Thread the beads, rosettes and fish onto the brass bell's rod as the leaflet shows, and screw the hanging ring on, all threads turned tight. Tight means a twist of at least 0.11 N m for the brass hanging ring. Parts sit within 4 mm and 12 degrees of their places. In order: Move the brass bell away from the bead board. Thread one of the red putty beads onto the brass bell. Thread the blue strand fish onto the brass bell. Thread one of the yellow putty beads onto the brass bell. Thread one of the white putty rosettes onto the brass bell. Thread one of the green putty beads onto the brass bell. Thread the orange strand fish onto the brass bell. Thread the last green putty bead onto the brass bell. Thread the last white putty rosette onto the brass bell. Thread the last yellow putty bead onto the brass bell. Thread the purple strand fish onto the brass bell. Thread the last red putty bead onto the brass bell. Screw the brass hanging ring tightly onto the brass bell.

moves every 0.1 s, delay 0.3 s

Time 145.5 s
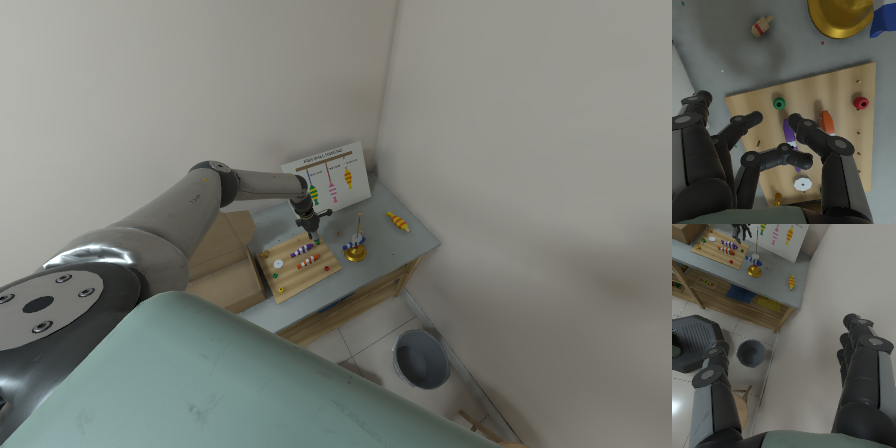C552 R640585270466566567566466567126t500425645i523574647m500574647r477574647e618533156 L477699393517598505524501403028t500513645i523416642m500467647r477523606e432580340 E523552

Lr500500496
Lr500500496
Lr500499496
L499501499
L499509498r500499498
L500518498
L500522498r500500499
L500521499
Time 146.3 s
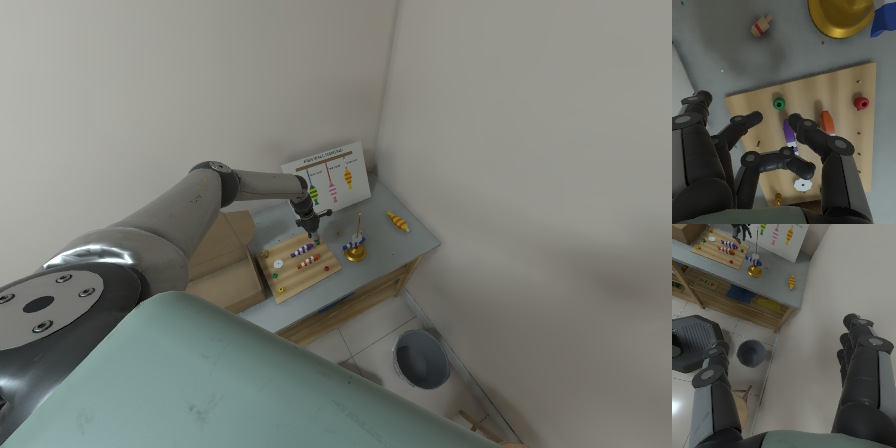C552 R640585270466566567566466567126t500425645i523574647m500574647r477574647e618533156 L477701393517598505524501403028t500513645i523416642m500467647r477522598e433581339 E523552

L499518499
L499514499
L499511499501500500500
L499509498
L499505499
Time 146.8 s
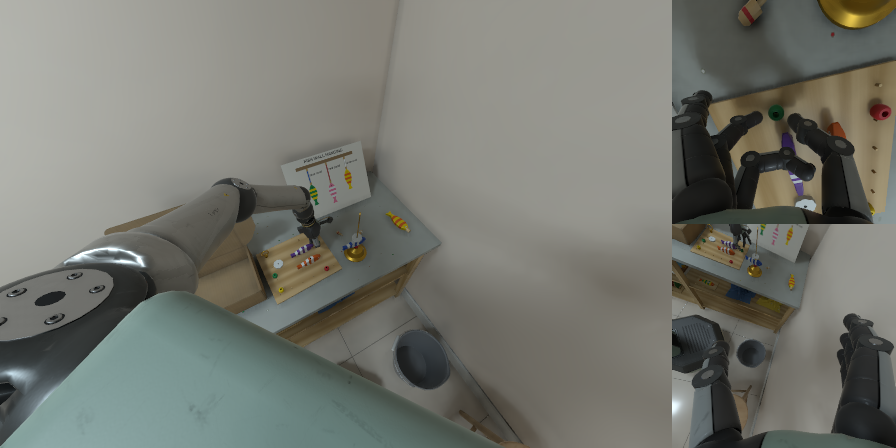C552 R640585270466566567566466567126t500425645i523574647m500574647r477574647e617533156 L477711392517598505524501403028t500513645i523416642m500467647r477522598e440589337 E523552

L499502500
hold
Lt500500501
hold
hold
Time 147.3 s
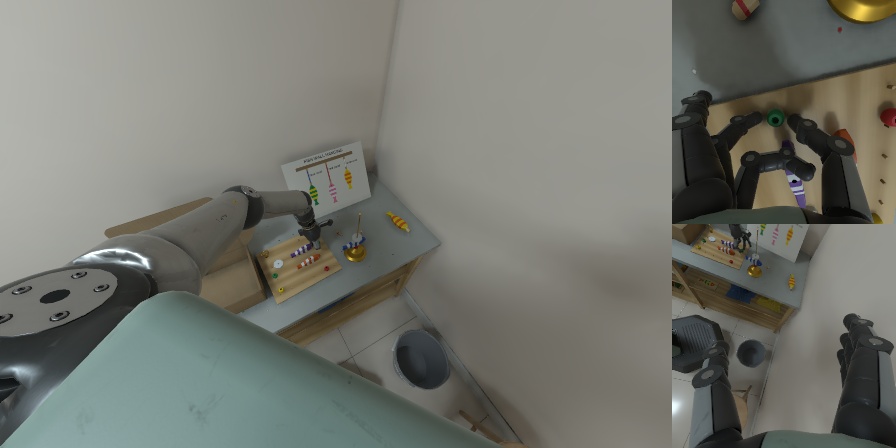C552 R640585270466566567566466567126t500425645i523574647m500574647r477574647e617533157 L477714393517598506524502403028t500513645i523416642m500467647r477522598e444593335 E523552

Lt500501501m500505500
Lt500502501
hold
Lm500505500
Lt500503501m500505500
Lm500505500
Lm500504500
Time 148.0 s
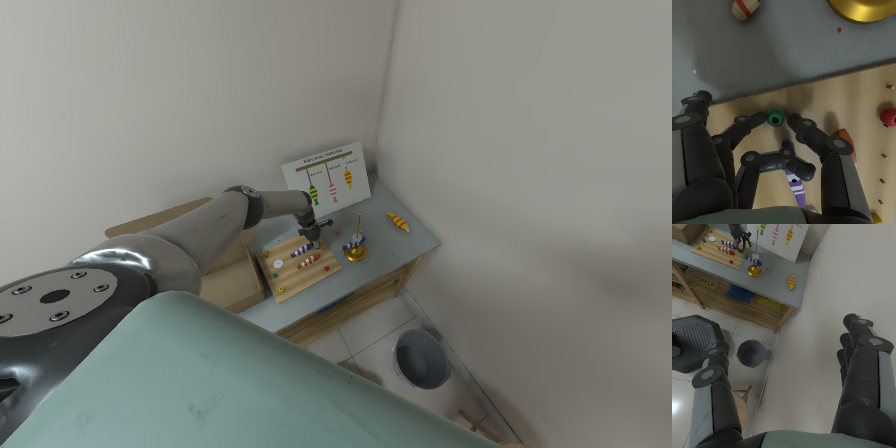C552 R640585270466566567566466567126t500425645i523574647m500574647r477574647e618533157 L477714393517598506524502403023t500513645i523416642m500472647r477522598e444593335 E523552

Lt500503500m500503500
Lm500505500
Lt500502500m500505500
Lt500501500m500506499
Lt500499500
Lt500497500m500504498
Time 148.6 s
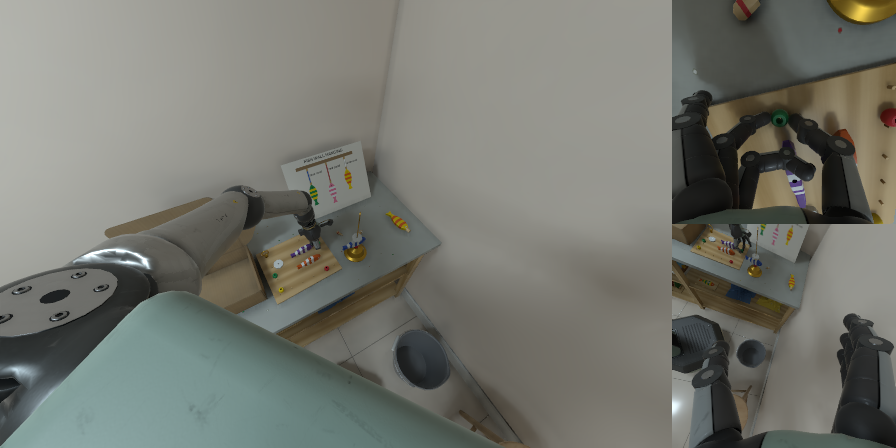C552 R640585270466566567566466567126t500425645i523574647m500574647r477574647e618533157 L477714393517598506524502403018t500514645i523416642m500478647r477522598e444593335 E523552

Lt500496500m500502498
L498499499t500495500m500501499
L498493500t500494500m500502499
L499484500
L500472500t500496499m500505499
L501462500500502500500t500498498
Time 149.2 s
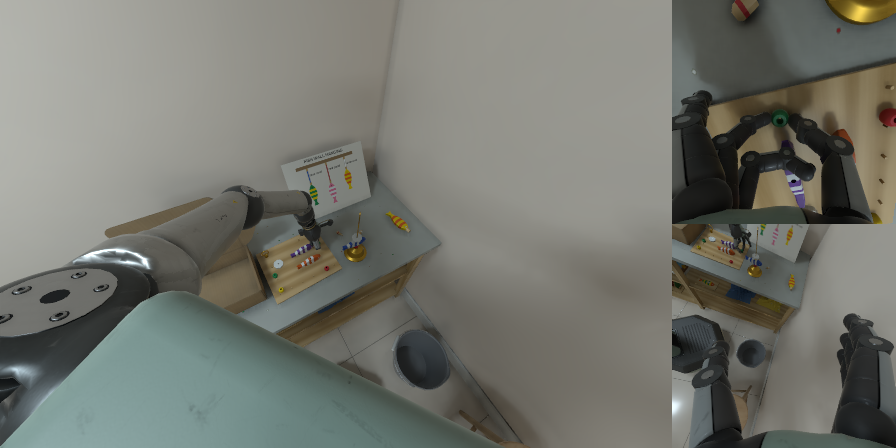C552 R640585270466566567566466567126t500425645i523574647m500574647r477574647e617533157 L477714393517598506524501403018t500513645i523416642m500478647r477522598e443592336 E523552

L508452500500507500500t500500497
L516445500500511500500t500503498
L523442501499513501500t500503498m500506499
L527442502499513501500
L532442502499514500500e516467509
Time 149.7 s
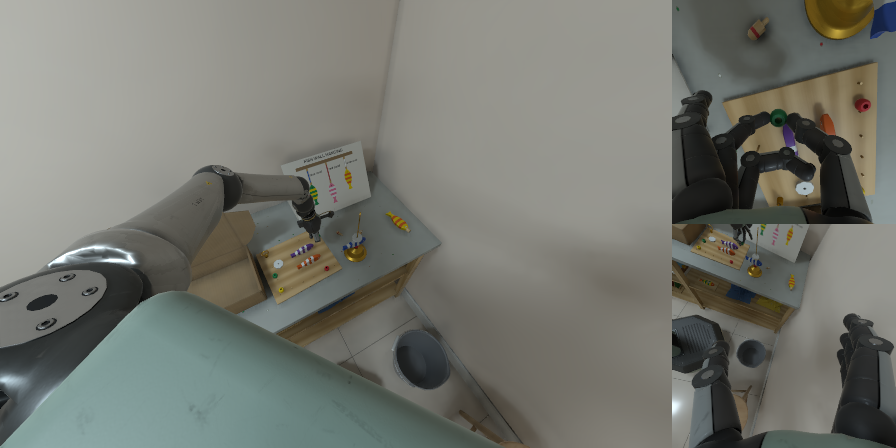C552 R640585270466566567566466567126t500425645i523574647m500574647r477574647e618533156 L480694393517598505517502402018t500513645i523416642m500477647r477522598e431576341 E523552

L533443502499514500500e522466508
L534444502499514500500
L534449502499513500500
L534456502500512500500
L530465501500510500500
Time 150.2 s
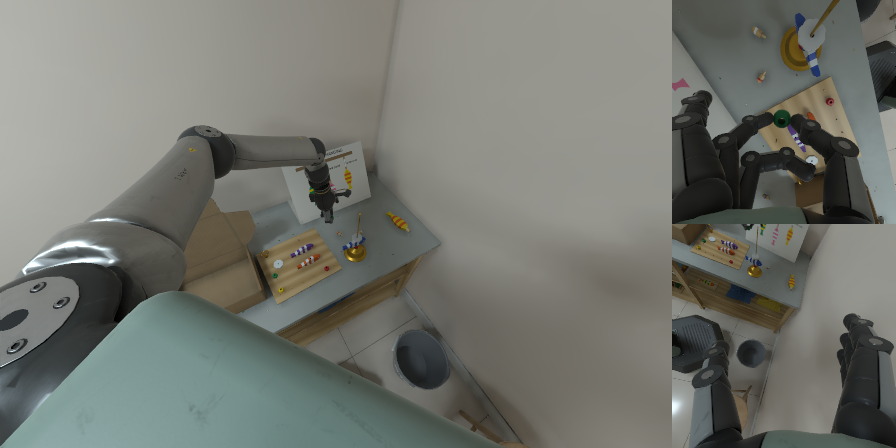C552 R640585270466566567566466567126t500425645i523574647m500574647r477574647e617533156 L494666394517599501494502400018t500516644i523416642m500480646r477522598e436562344 E523552

L522479501500507500500
L514490501500504499500
L507495500
L502497500500501500500
L500499499
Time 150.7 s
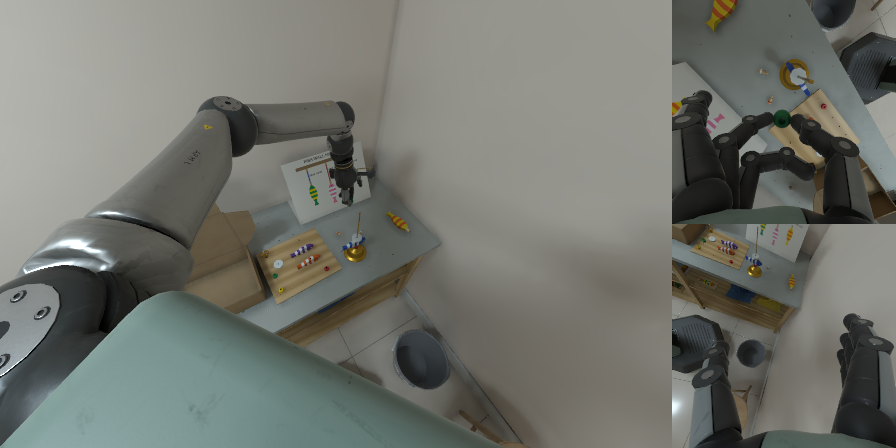C552 R640585270466566567566466567126t500425645i523574647m500574647r477574647e617533156 L512645395517599497473502404018t500516644i523416642m500481646r477522598e451551345 E523552

hold
hold
L503500491
L506500483
L507500480
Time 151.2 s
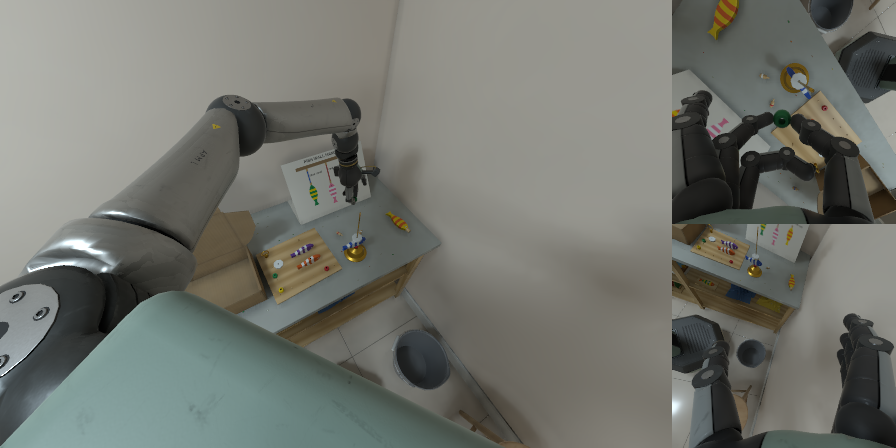C552 R640585270466566567566466567126t500425645i523574647m500574647r477574647e617533156 L514644395517599497472502404018t500516644i523416642m500481646r477522598e453551345 E523552

L508500480e498498501
L507501483
L504502487
L501504492
L499506497
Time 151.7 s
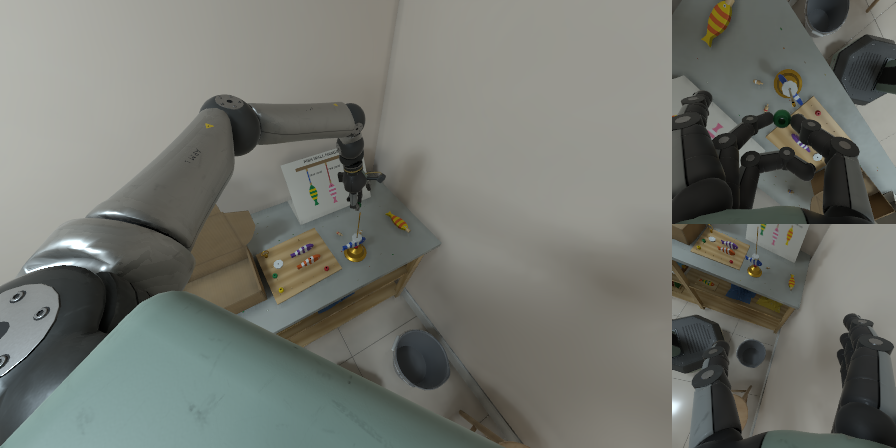C552 R640585270466566567566466567126t500425645i523574647m500574647r477574647e617533156 L518645387517599497472502404018t500516644i523416642m500481646r477522598e450550345 E523552

L499507499
L499506499
L499503499
hold
hold
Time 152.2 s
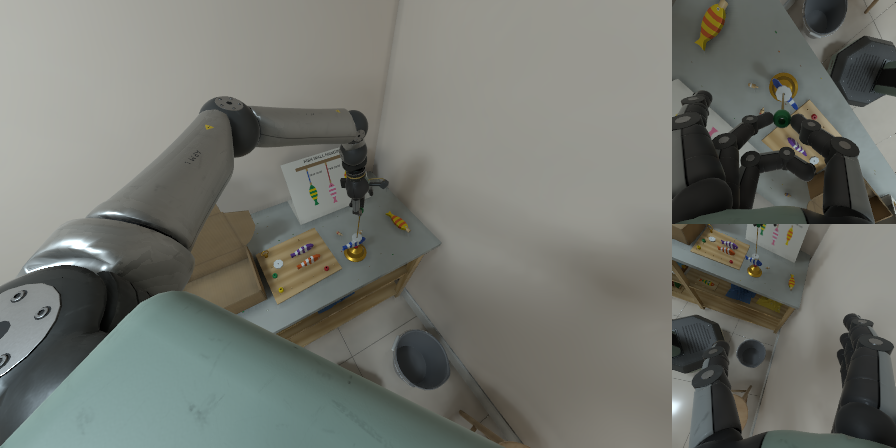C552 R640585270466566567566466567126t500425645i523574647m500574647r477574647e617533156 L519648384517599497472502404018t500516644i523416642m500481646r477522598e450552345 E523552

hold
L498512500
L498525500
L498533499499500499500t500496501m500498500
L499533499499500497500m500496501
